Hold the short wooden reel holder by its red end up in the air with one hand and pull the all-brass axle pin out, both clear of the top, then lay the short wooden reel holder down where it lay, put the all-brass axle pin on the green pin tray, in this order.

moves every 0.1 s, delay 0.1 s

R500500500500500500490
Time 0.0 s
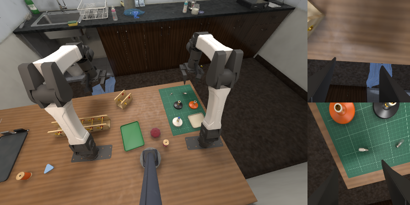C555 R556630376498600499400498492075 L411632363502600501400502491075

R496497499504492498500 L507494498500505501500
R489492498511481495481 L518484496501514503500
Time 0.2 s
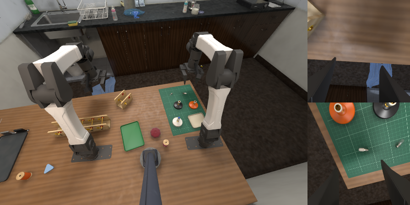C555 R556630376498600499400498492065 L411632363502600501400502491075

R476487491518466491500 L537482493499525505500
R459480482524453489490 L558484492496535505500
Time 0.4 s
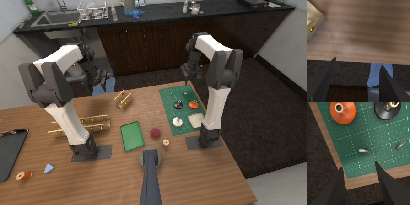C555 R555631375500600500401500486054 L413632363502600500400502495075

R447474476528445489500 L573489490494541505500
R443474474528443490490 L578498486491542506500
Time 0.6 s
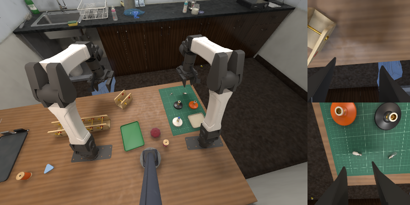C555 R548628370504600508407506465044 L423630362500600500401500512075

R449479474525448491500 L572509484489539507500
R458485478520457493500 L560517484488532507500
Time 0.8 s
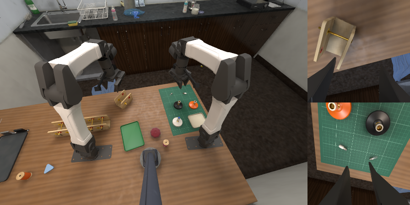C555 R538624364503598521421515441034 L436628361499600499406500533075

R470490486515469494500 L540516488491523506500
R484493496 L519509493
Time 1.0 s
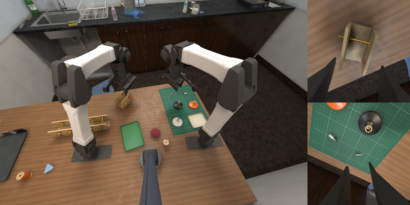C555 R530623359500596529436522426034 L447632358496600494412500548075

L505502498497507504500
R501496505506496499500 L497499500
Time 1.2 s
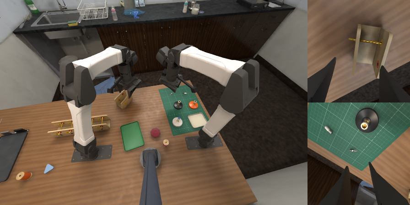C555 R527622358498595532444526422034 L451633357495600492416500554075

hold
hold
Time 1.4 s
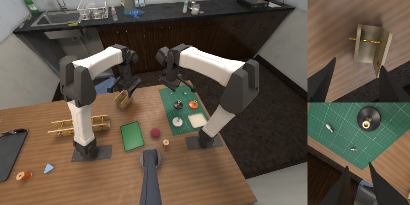C555 R527622358499594533445527421034 L451633357495600492416500554075

L494504506500499503500
L492507516502494503500
L490510524504491502500
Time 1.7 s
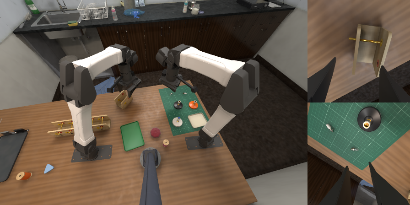C555 R527622358499594534445527421034 L451632357495600492416500554075

L487514530505489502500
L489521527505490502500
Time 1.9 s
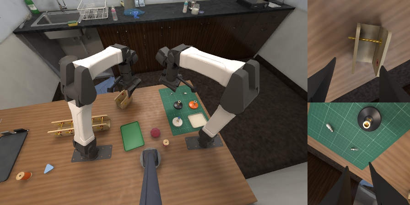C555 R527622358499594534445527421034 L450633358495600493415500553075

L496530522504494502500
L503538517503497502500
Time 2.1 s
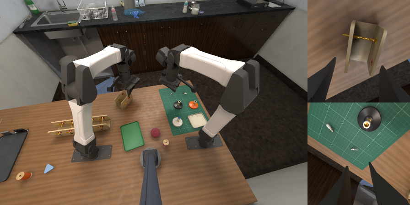C555 R527622358499594534445527421034 L448634361495600493413499548075

L506547513501499502500
L504550508498499503500
